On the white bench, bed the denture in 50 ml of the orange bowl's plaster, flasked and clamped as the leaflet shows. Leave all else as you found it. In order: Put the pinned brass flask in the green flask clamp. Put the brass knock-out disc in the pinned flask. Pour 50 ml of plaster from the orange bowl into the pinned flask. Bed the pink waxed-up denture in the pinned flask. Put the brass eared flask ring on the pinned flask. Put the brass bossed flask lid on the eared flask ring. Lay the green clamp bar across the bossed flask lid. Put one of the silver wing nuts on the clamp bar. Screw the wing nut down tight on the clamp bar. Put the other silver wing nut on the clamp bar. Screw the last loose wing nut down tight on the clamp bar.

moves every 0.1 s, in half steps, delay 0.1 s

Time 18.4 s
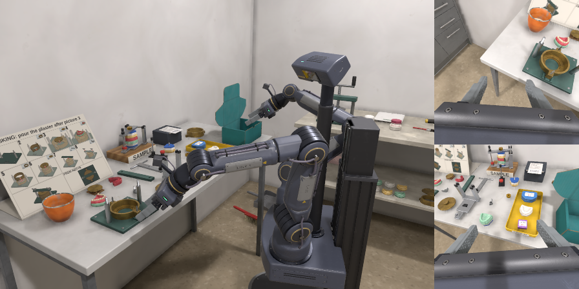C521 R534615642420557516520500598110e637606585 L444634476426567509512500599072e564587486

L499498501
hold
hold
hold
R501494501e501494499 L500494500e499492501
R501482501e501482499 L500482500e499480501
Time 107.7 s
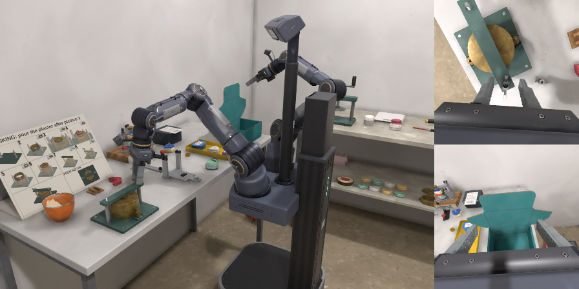C521 R544585713430557542552500586110e622576624 L426641539482598490452500588046e475580613

L504496498512498481500
L508498494514498475500
L516498488513498477500
L528496496509498487500
L538498505
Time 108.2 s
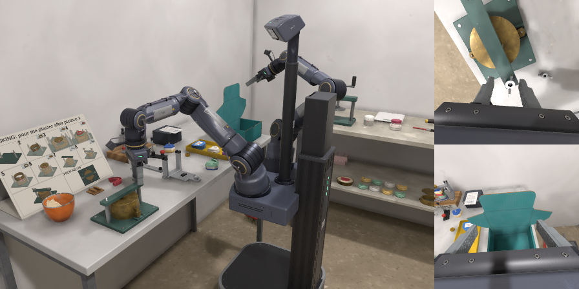C521 R544585713430557542552500586110e622576624 L429640538500600500451500587046e470582604

L541498494
L533498476
L515498463
L499500456499500499500
L480500460
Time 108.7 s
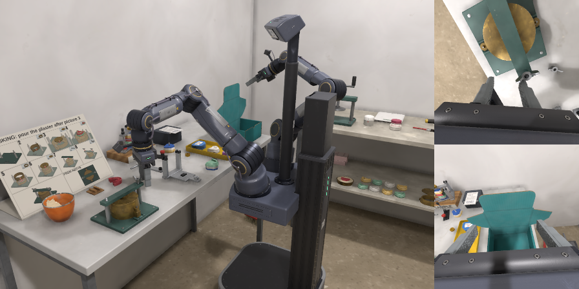C521 R544585713430557542552500586110e622576624 L435640532500600501451499587046e470580601

L465500470
L458500489
L459500506
L469498525
L483498539e501508528
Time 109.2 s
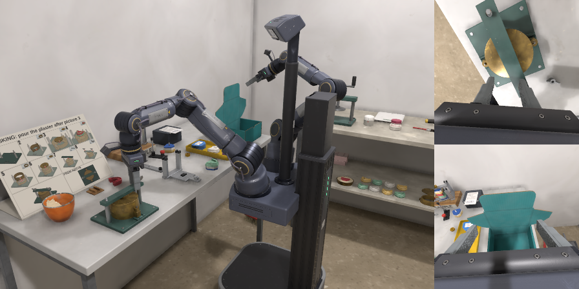C521 R544585713430557542552500586110e622576624 L425641530501600500451500587045e466583596

L503498544
L524498539
L539498528
L547498516
L545498495
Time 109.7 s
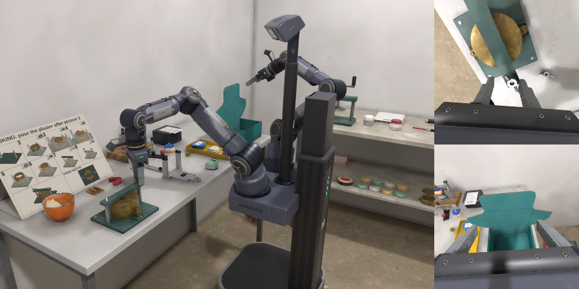C521 R544585713430557542552500586110e622576624 L431641538500600500451500587046e471581605

L534498474
L517500461
L499500456
L478498461
L465498470
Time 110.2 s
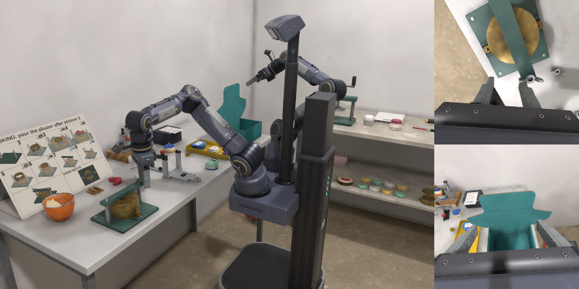C521 R544585713430557542552500586110e622576624 L433641530500600501451499587046e469580599

L457500488
L458500508
L469498528
L483498539e500508527
L505498542
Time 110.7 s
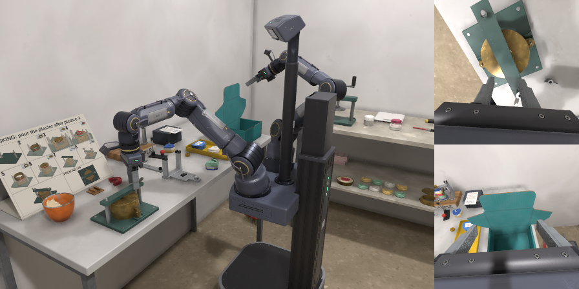C521 R544585713430557542552500586110e622576624 L425641532501600500451500587045e467583598

L526500537
L539498528
L546498518
L545498495
L536498473
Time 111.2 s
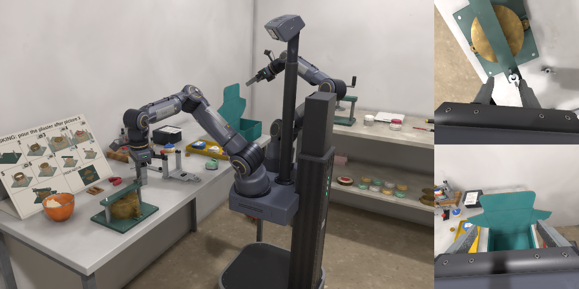C521 R544585713430557542552500586110e622576624 L433641538500600500451500587046e472580605

L517500461
L499500456
L478500461
L465498470
L457498488
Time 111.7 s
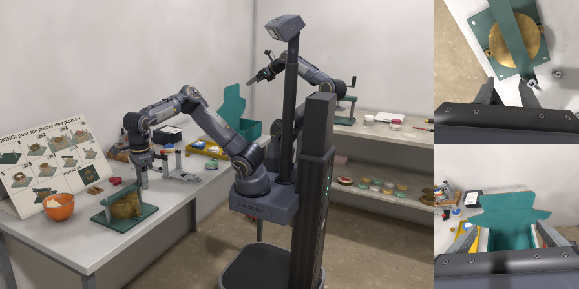C521 R544585713430557542552500586110e622576624 L431641529500600501451500587046e468580597

L459500506
L470500527
L483498539e500508527
L503498541
L523498537
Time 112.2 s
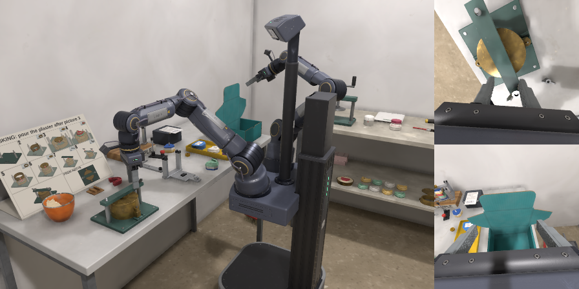C521 R544585713430557542552500586110e622576624 L425641534500600500451500587045e467583600

L522498523
hold
hold
hold
hold
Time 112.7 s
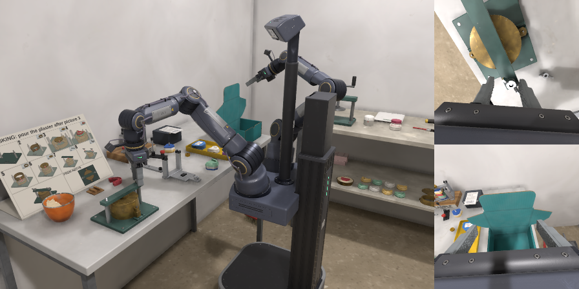C521 R544585713430557542552500586110e622576624 L427641537500600500451500587046e469581603

hold
L504498501
hold
hold
hold
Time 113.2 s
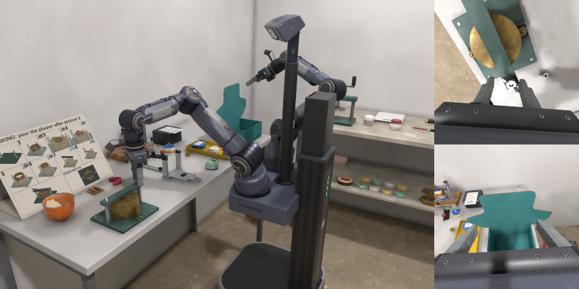C521 R544585713430557542552500586110e622576624 L428641537500600500451500587046e470581603

L522498506
L539498508
L542498495
L534498474
L517498461
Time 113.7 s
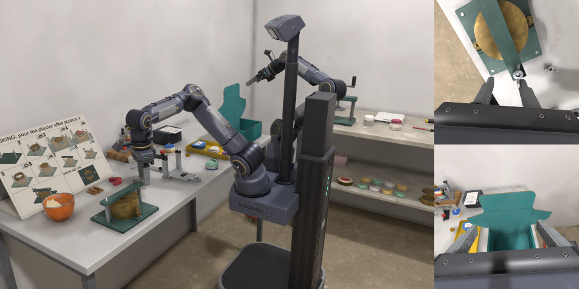C521 R544585713430557542552500586110e622576624 L434641536500600501451499587046e472579604

L501498457
L480500463
L465500473
L458500489
L458500508
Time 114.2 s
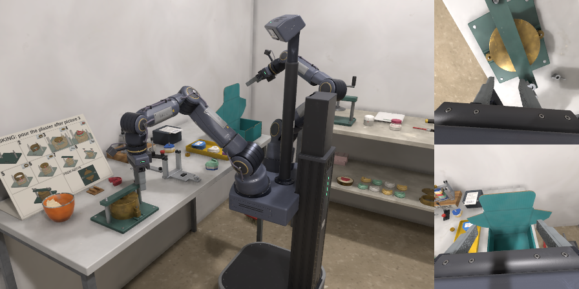C521 R544585713430557542552500586110e622576624 L429641528500600501451500587045e468581596

L469498525
L483498539
L505498542e510500536
L522498539501500501487
L518498527
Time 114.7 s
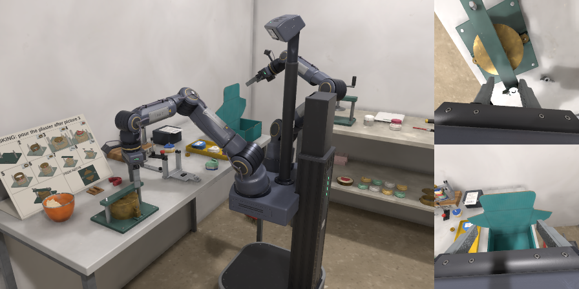C521 R544585713430557542552500586110e622576624 L426641536500600500451500587046e469581602

L506498517500500500477
L498498511
L498498509500506500500
L502498504500538500500
L501498501500572500500
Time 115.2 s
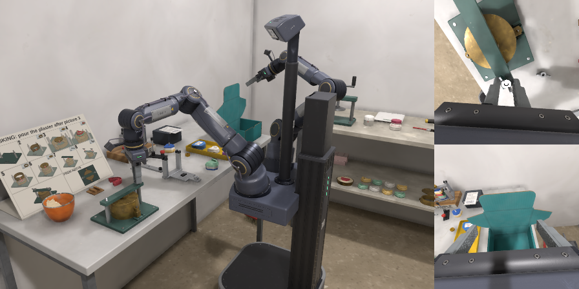C521 R544585713430557542552500586110e622576624 L427641539500600500461500592023e471580604

L501498501500588500497
L501498501501594501509e525472479
L501498501501594501500
L501498501501594501500
L501498501500594500500
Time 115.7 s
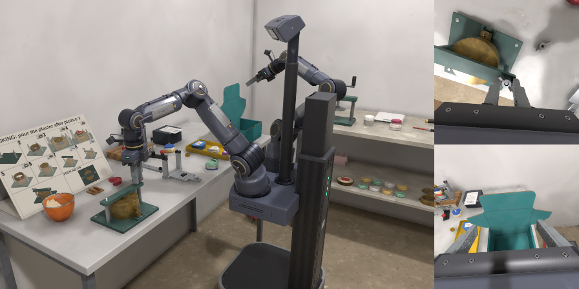C521 R544585713430557542552500586110e622576624 L427641539500600500541499591025e477572598

L501498501500592500500
L499498501501582501500
L499498501501572501495
L500498503500546503500
L500498503500522503500
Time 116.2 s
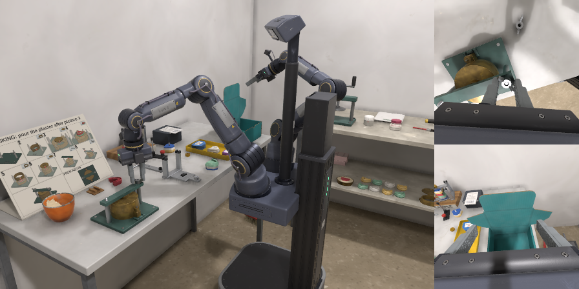C521 R544585713430557542552500586110e622576624 L427641539500600500586500551028e483567592

hold
hold
hold
hold
L501498501500486500510e491506510
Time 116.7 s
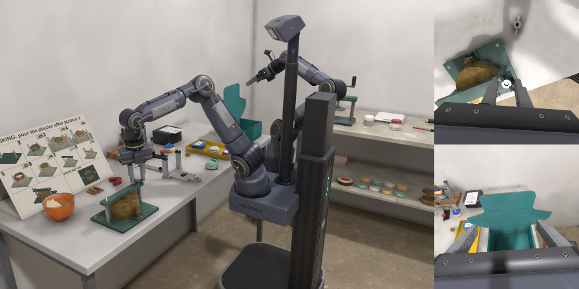C521 R544585713430557542552500586110e622576624 L427641539500600500587500550029e483567592

L501498501500466500508
L501498501500474500500
hold
hold
hold
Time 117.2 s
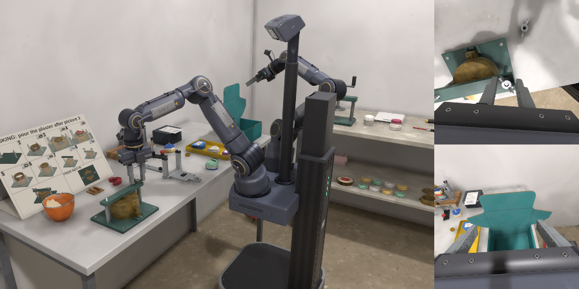C521 R544585713430557542552500586110e622576624 L426641540500600500577500564037e481569594

L503498500500500500500
hold
hold
L500478500
L500460503501500501500
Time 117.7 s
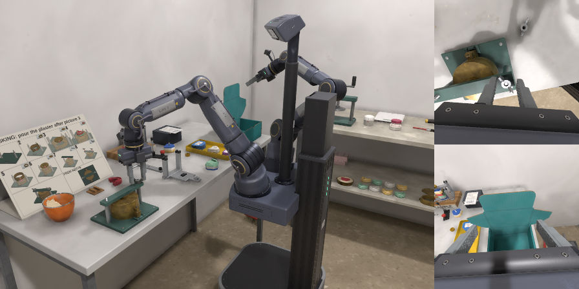C521 R544585713430557542552500586110e622576624 L427640539500600500577500564037e481568594

L495458517503504503500
L488470537506510505500
L475492563510516507500
L468518582513518509500
L468546582515520511500
